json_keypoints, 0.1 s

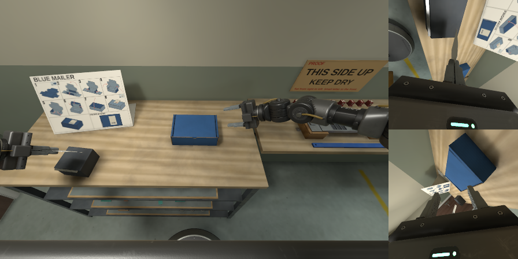R 616 -154 175, 31 80 -52, -54 -30 -79, 66. L 416 500 218, 45 -39 -80, 85 -9 52, 0. Base. Head 0 52. Camera 124 1 712, 62 0 -79, 0 -100 0
{"right": {"points": [578.6, -249.8, 237.1, 639.4, -141.5, 208.7, 592.9, -166.9, 141.4]}, "left": {"points": [361.5, 546.4, 314.1, 424.1, 499.1, 222.7, 407.0, 501.0, 212.3]}, "base": [0.0, 0.0, 0.000], "head": [0.001, 0.907]}

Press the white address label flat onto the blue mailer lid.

{"right": {"points": [590.7, -244.4, 240.0, 646.1, -135.5, 205.7, 605.0, -166.3, 141.0]}, "left": {"points": [385.5, 486.9, 315.9, 450.9, 439.4, 226.6, 434.1, 441.0, 215.7]}}
